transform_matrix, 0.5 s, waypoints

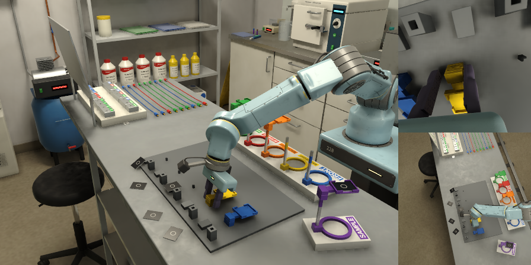R 727 2 30, 25 -1 -97, 0 -100 1, 36. Base. Camera 1141 680 612, -45 -78 -44, -87 50 -1
matrix: 0.968 0.004 0.251 0.727 0.006 -1.000 -0.008 0.002 0.251 0.010 -0.968 0.030; gripper: 0.036
base: 0.000 0.000 0.000

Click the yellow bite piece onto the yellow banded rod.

gripper: 0.000
